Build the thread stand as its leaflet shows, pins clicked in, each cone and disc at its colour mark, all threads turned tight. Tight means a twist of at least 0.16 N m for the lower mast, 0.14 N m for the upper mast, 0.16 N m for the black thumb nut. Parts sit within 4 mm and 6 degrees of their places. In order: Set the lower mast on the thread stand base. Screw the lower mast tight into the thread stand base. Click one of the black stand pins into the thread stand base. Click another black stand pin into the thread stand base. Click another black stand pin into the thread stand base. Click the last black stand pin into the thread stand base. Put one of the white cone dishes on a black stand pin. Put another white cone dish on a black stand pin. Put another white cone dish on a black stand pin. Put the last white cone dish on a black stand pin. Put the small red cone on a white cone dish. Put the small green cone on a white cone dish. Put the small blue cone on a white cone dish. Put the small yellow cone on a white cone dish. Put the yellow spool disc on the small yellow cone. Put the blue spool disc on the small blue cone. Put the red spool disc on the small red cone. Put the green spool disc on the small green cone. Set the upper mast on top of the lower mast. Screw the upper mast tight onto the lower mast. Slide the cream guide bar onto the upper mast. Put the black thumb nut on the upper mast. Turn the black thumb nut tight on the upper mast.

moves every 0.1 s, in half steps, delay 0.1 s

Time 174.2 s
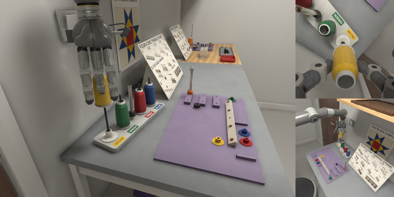C526 R464547376501600497525497403038t500468675i530595677m500530677r470595676e560467361

R500546500
R500550500
R500552500
R500552500
R500550500
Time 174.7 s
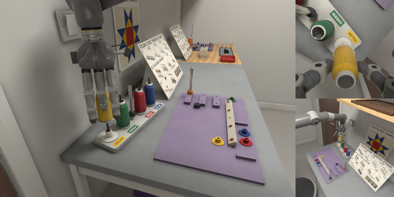C526 R464561376501600496525496403038t500468675i530595677m500530677r470595676e559473361

R500548500
R500544500
R500542500
R499534502
R500530500
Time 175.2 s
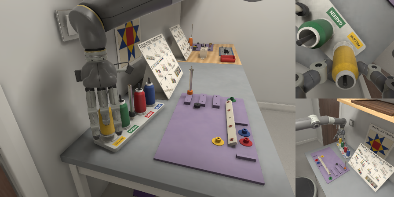C526 R464574376501600496525496403038t500468675i530595677m500530677r470595676e558482361

R500520500
R500512500
hold
R500500500
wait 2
Rt500507498m500490497
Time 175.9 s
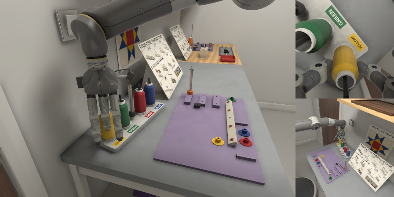C526 R464578376500600497525497403040t500467675i530595677m500531678r470595676e558486360

Rt500501500m500499500
Rt500498500m500501500
R500496500t500497500m500502500
R500478500500502500500t500496500m500503500
R503452499500504500500t500492500i500509496m500508500r500508496
R515426500500508500500t500489500i500517491m500511500r500518490e517420533
R529414499500510500500t500491500i500523486r500520488e526398541
R543428496498512499500i500519487r500518488
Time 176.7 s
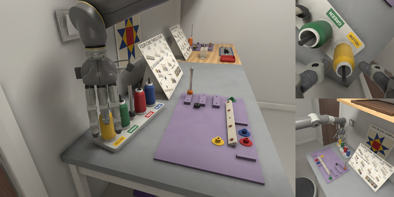C526 R465569376500600497521497402055t500460676i530602673m500538678r470602673e560476363

R556456491498512499500r500513490
R563472490498512499500i500508493r500509493
R575484492499514497500
R586498491499518497500r500503498
R592510489498520499500i500502498r500501499
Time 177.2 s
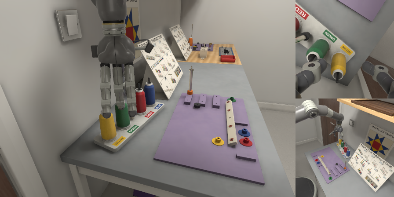C526 R480556374499600497510497401065t500455676i530622659m500543678r470623658e572449373

R601518486498520499500
R608528487498522499500
R608534487498524499500r500503497
R608538487497524497500
R607542488497522497500
